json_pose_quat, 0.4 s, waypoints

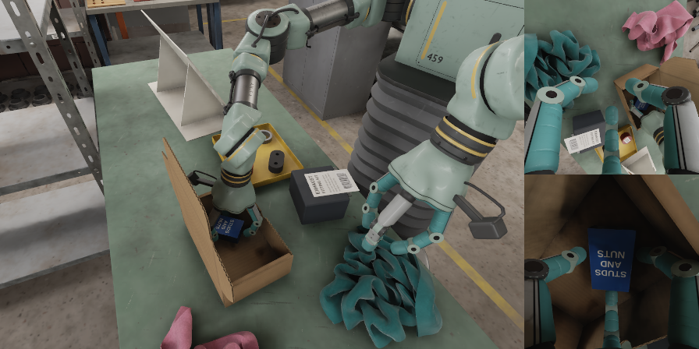R 644 -164 886, 14 -3 -99, -99 -3 -14, 69, tips 0 -43 147, 37 21 147, -36 21 146. L 585 119 1101, 34 -10 -93, 93 -6 35, 40, tips 0 28 147, 24 -14 147, -24 -14 147. Base. Camera 882 171 1460, -50 -50 -71, -72 69 3
{"right": {"position": [0.644, -0.164, 0.886], "rotation": [0.037, -0.713, 0.697, -0.060], "gripper": 0.069, "thumb": [0.000, -0.043, 0.147], "index": [0.037, 0.021, 0.147], "middle": [-0.036, 0.021, 0.146]}, "left": {"position": [0.585, 0.119, 1.101], "rotation": [0.158, 0.721, 0.669, 0.092], "gripper": 0.040, "thumb": [0.000, 0.028, 0.147], "index": [0.024, -0.014, 0.147], "middle": [-0.024, -0.014, 0.147]}, "base": [0.000, 0.000, 0.000]}

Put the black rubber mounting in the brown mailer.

{"right": {"position": [0.642, -0.164, 0.902], "gripper": 0.072, "thumb": [0.000, -0.044, 0.147], "index": [0.038, 0.023, 0.147], "middle": [-0.038, 0.021, 0.146]}, "left": {"thumb": [0.000, 0.027, 0.147], "index": [0.025, -0.014, 0.147], "middle": [-0.024, -0.013, 0.147]}}
